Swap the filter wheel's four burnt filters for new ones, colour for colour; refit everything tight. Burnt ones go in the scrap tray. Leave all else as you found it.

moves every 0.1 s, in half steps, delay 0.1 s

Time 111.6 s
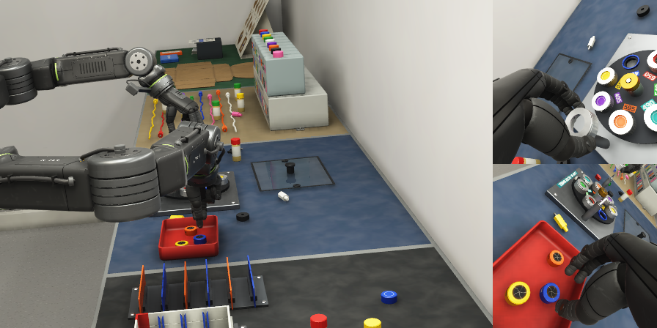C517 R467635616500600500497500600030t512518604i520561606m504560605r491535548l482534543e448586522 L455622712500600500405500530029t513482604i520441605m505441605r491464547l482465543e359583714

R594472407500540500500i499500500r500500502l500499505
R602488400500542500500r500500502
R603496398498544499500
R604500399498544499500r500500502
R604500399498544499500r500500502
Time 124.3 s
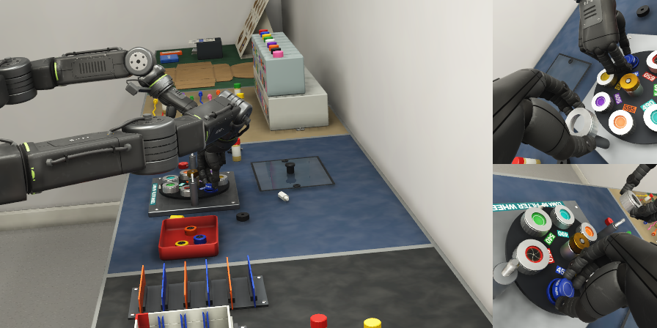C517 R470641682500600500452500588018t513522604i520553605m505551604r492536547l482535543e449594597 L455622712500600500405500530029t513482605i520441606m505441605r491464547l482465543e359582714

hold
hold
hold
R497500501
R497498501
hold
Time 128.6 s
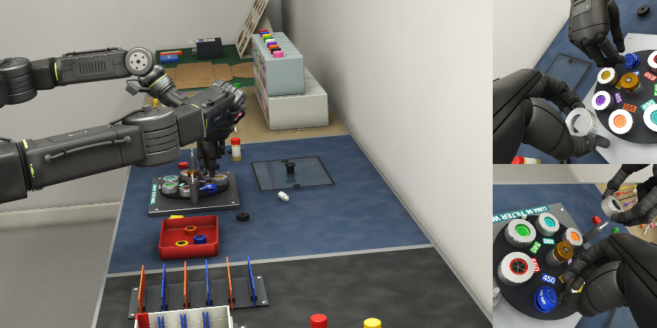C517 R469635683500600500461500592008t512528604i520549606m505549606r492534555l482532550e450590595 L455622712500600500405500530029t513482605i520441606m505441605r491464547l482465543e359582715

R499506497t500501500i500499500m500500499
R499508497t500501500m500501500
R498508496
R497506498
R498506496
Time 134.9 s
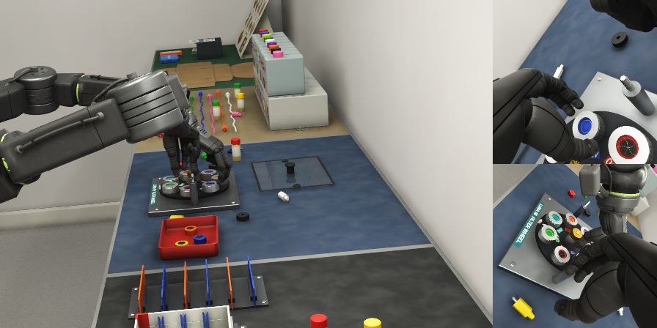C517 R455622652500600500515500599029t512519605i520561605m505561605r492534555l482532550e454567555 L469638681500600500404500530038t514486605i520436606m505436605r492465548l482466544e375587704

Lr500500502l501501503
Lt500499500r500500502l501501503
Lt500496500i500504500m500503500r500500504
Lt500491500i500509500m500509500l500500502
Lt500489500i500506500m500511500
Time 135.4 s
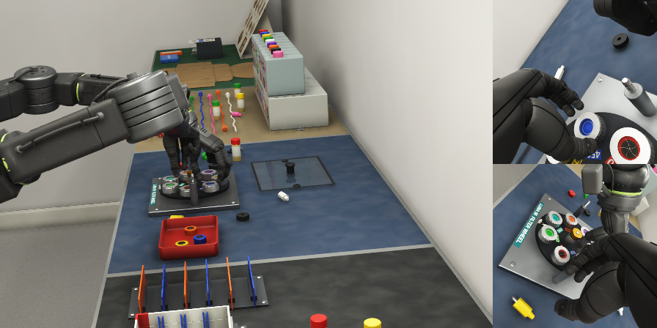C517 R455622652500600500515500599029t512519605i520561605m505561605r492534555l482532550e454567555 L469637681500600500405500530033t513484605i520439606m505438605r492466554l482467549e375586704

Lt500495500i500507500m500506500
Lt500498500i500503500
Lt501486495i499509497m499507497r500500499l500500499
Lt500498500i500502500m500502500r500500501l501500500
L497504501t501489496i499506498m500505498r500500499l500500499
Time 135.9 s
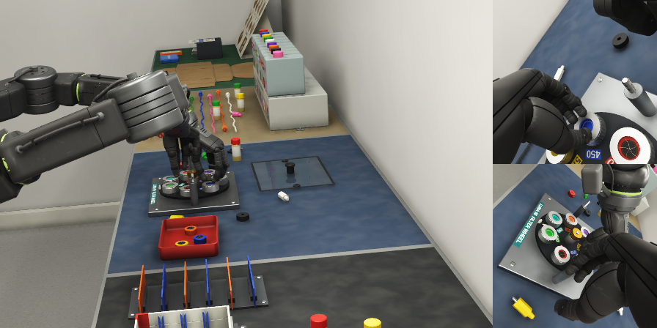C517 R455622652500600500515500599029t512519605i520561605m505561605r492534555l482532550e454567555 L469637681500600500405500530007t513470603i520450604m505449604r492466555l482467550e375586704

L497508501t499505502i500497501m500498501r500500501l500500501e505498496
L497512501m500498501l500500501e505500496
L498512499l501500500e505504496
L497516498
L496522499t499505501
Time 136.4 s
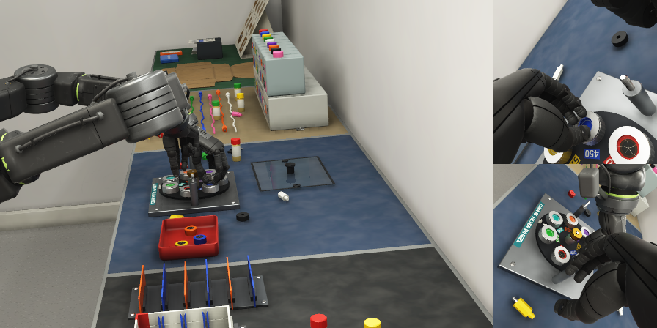C517 R455622652500600500516500599029t512519605i520561605m505561605r492534555l482532550e454567555 L469639681500600500404500530009t513470604i519449605m505449605r492466556l482467550e375586704

L497528501t500506501m500498501
L497532501t500507501i501498501
hold
Lt500508502
Lt500509503
Li501497501m501497502
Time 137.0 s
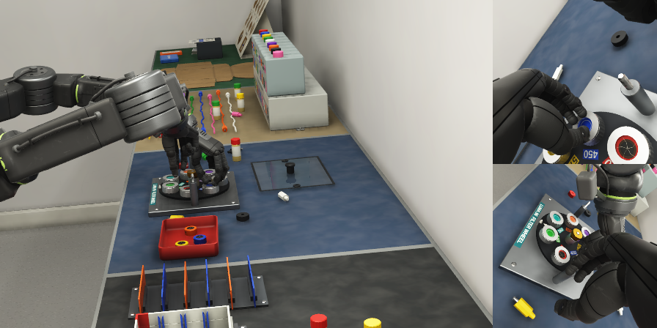C517 R455622652500600500516500599029t512519605i520561605m505561605r492534555l482532550e454567555 L469639680501600500404501530009t513470603i520449605m505449605r492466556l483467550e375587704

Lt500510503
R502500504t500498500i500501500m500501500 L497526501t500515502i501493500m501493501
R502504518500504500500t500494500i500505500m500505500 L497508501t500522502i501486500m500486501
R504508537500506500500 L495486504500498500500t500525502i501485500m500485501
R503512560500512500500 L487456523500488500500t500526502m500486501
R502516579500516500500 L472430549500474500500t500517500i499500500m500498500
R499524594501518498500 L455426581500456500500t500496499i499504500m500504499e450446531
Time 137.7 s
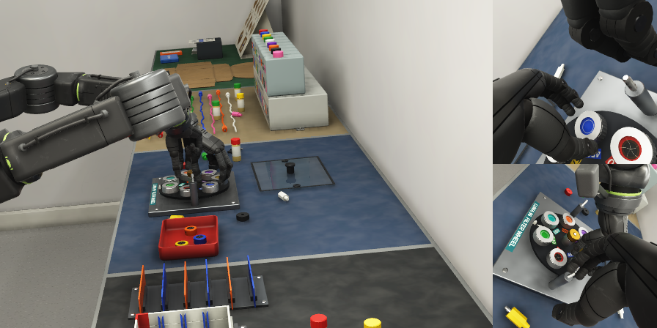C517 R457624658499600500519500598039t512513605i520565605m505565605r492534555l482532550e454567561 L469637682500600500404500527044t513491605i521434605m506434606r492466556l483467550e374585705

R502538598501518498500 L444442607500440500500t500489499e438446535
R502554576501514498500 L444458614500436500500t500489500i500503500m500504500e440458532
R502566547501510498500 L450468606500440500500e447468525
R499562519 L461476582500452500500e463480516
R499548504 L471482558502466501500e477486509
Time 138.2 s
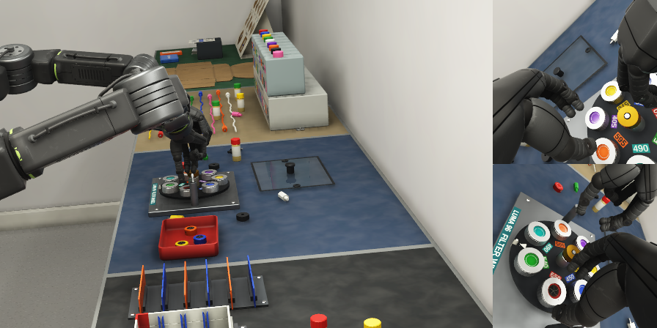C517 R457634676499600499531501595040t512513605i520565605m505566605r492534555l482532550e453571581 L458625704500600500401500486032t513484605i520439605m506439605r492466556l483467550e361574712

R499534497 L483490532502480501500
R499526497
hold
hold
R499500497 L498498499
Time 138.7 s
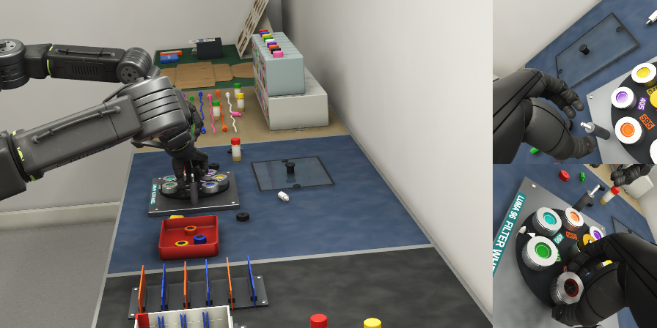C517 R457642677500600500531500595040t512513605i520565605m505566605r492534555l482532550e453575583 L455622712500600500405500470031t513483605i520439605m506439605r492466556l483467550e357572713

hold
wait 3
L501500496
hold
hold
hold
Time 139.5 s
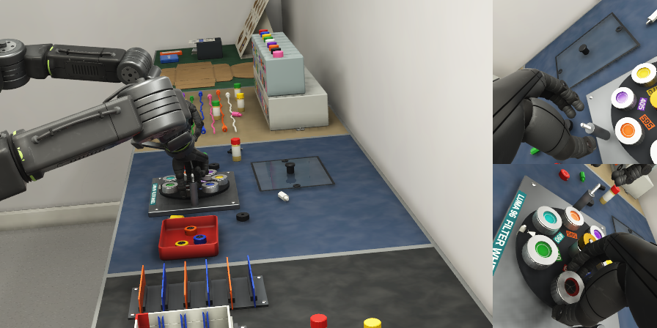C517 R457642677500600500531500595040t512513605i520565605m505566605r492534555l482532550e453575583 L455622712500600500405500470031t513483605i520439605m506439605r492466556l483467550e357572713

Rt500505500i500497500m500497500 L497498498
Rt500507500i500495500m500495500
Rt500507500i500495500m500495500
Rt500501500i500495500m500495500
Ri500497500m500495500
Rt501509498i499496499m500497499
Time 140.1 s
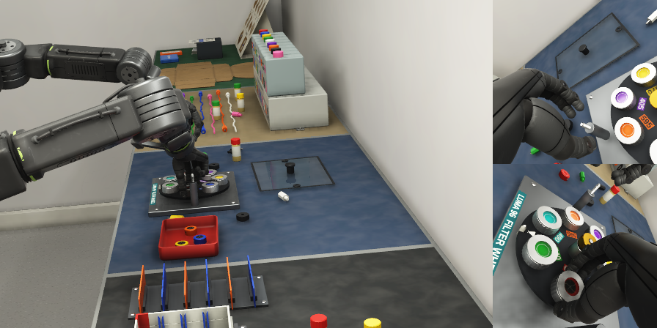C517 R457642677500600500531500595032t512516605i520561606m505560606r492534555l482532550e453575583 L455622712500600500405500470031t513483605i520439605m506439605r492466556l483467550e357572713

Rt502525493i499490498m500491497r500500498l500501499
Rt504537485i498484495m499485494l500500498
Rt505539483i498481494m499483493r500500497
R498496499i498480493m499482492l501500498
R498494499m500482492r500500498l501501498
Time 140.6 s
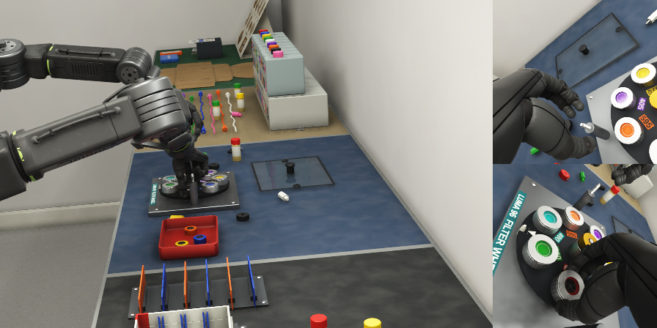C517 R457642677500600500531500595028t512519604i520560605m504559605r492534553l482533548e453575583 L455622712500600500405500470031t513483605i520439605m506439605r492466556l483467550e357572713

R498490499r500500498
R498486499t505538483r500500498l500500498
R498484499e496490502
R498482499r500500498l500500498
R498486496
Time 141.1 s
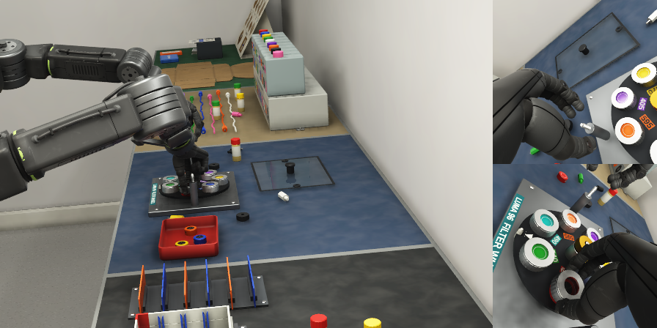C517 R457640677500600500531500595027t512519605i521559605m505559605r492534550l482533545e453574582 L455622712500600500405500470031t513483605i520439605m506439605r492466556l483467550e357572713

R499488497
R499492497t506538483r499501499l500501499
hold
hold
R497482498t505536485i497482494m500484493r500501499l500501499
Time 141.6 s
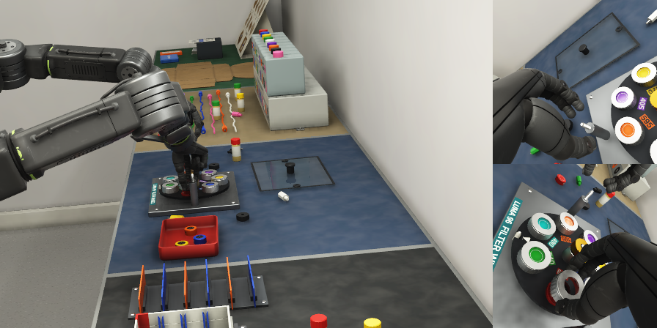C517 R457638677500600500531500595027t512519605i521559605m505559605r491534548l482534544e453573582 L455622712500600500405500470031t513483605i520439605m506439605r492466556l483467550e357572713

R499462497t504531488i497484496m500486495 L499498494
R508440496t504528490i497486496m500488495r500501499 L499500480
R524428492t504526492i498487497m499489496r500501499 L501502460
R557436483t503524492 L503504435
R587456474t503523493i498488497m500490497e509510480 L505506414e524486482
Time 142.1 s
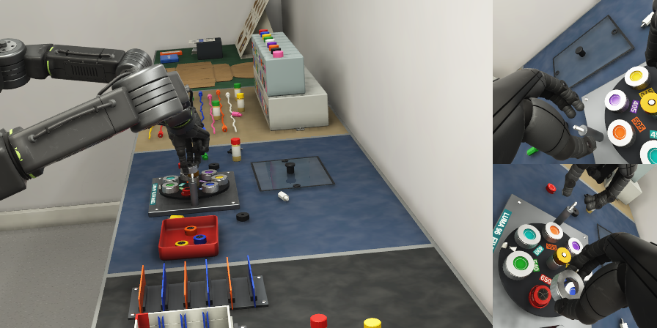C517 R460628676500600500531500595028t513519605i520560606m505559605r492536547l482535543e452570580 L455623708500600500405500470031t513483605i520439605m506439605r492466556l483467550e358572713

R599476471t502522494e511520483 L507508394e531482475
R593484473t502521494m500491497e508522491 L507510379e540482469
R573490477i499488497 L507520379e545490465
R552492484t501521494i499489497 L503532391e547500466
R527496492 L500552428e539518478
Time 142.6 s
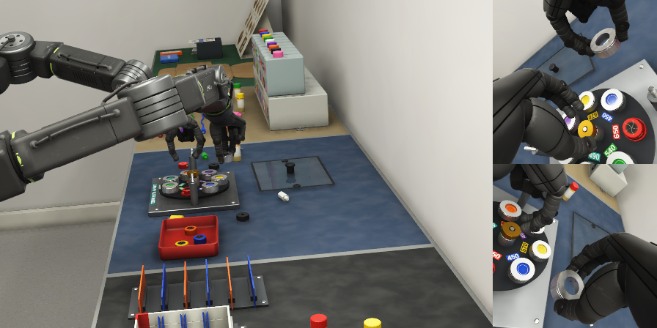C517 R480623671500600500531500595029t513519605i520560606m505559605r492536547l482535543e454573576 L457626683500600500405500470031t513483605i520439605m506439605r492466556l483467550e365568707

L499566466e524530492
R500498500t501520495 L498564492e516530498
L498550499
L498536499
L497524498
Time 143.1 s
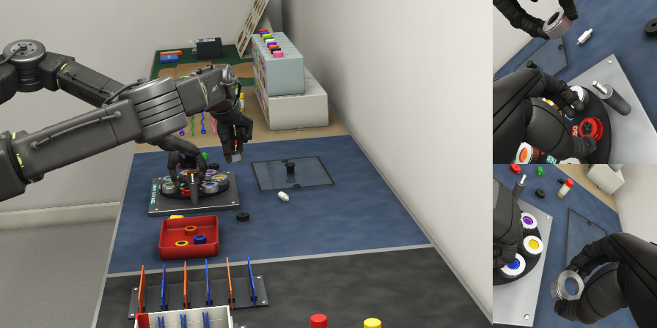C517 R483622670500600500531500595029t512518605i520560605m505559605r492536547l482535543e454574576 L457639677499600500405500470031t513483605i520439605m506439605r492466556l483467550e371573705

L497514498
hold
Lm500499500
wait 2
Lt500494500i500505500m500504500
hold
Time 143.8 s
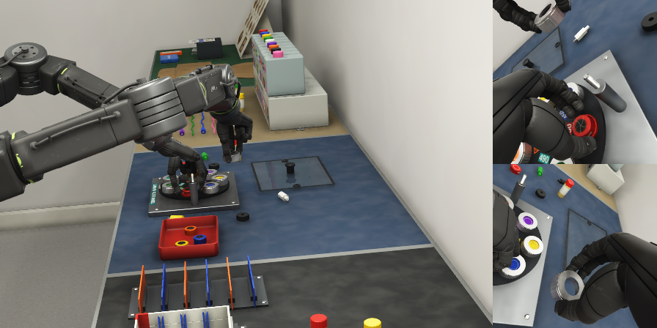C517 R483622670500600500531500595029t512518605i520560605m505559605r492536547l482535543e454574576 L457641677500600500405500470031t513483605i520439605m505439605r492466556l483467550e371574705

Lt500494500i500505500m500504500
Lt500498500i500504500m500505500
Lt500500499m500505500
Lt500498499i499500500m500502500
Lt500491498i499502499r500500499
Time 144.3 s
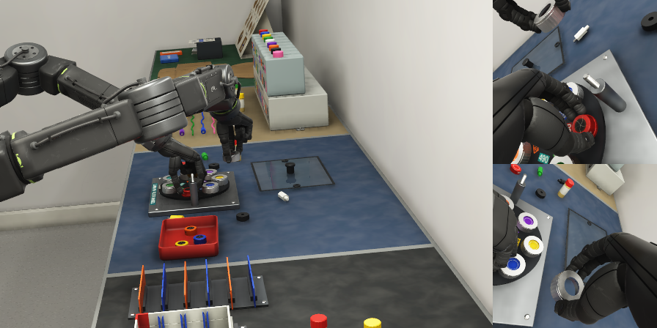C517 R483622670500600500531500595029t512518605i520560605m505559605r492536547l482535543e454574576 L457641677500600500405500470021t513478605i520446605m505444605r492466556l483467550e371575705

Lt501485497i499505499m500502499r500500497l500500498
Lt501483496i499508498m500505498
Lt501485496r500500497l500500498
Li499510497m500507497l501500498
L500496500r500500498
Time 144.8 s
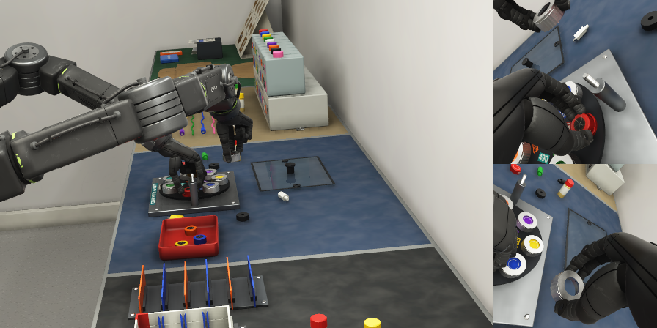C517 R483622670500600500531500595029t512518605i520560605m505559605r492536547l482535543e454574576 L457641677500600500405500470018t513475604i520445606m505444605r492466553l482467548e371575705

L500484500i499509497r500500498l500500498
L498464499
L488444499500510500500t501485495m499506498r500500498l500500498
L471426500500526500500
L446428502500548500500t499509503i501495502m500498502r500499504l500500505
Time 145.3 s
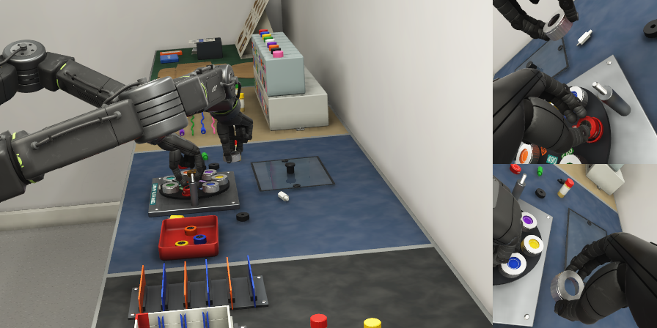C517 R483622670500600500531500595029t512518605i520560605m505559605r492536547l482535543e454574576 L457636677500600500404500471003t514466602i519452603m505449603r492467550l482467545e370572705

L426446503500566500500t499512504l499499504e419492549
L440472503500554500500l500499503e439500536
L468490500498530499500r500500502l500500502e469502518
Le491504506
hold
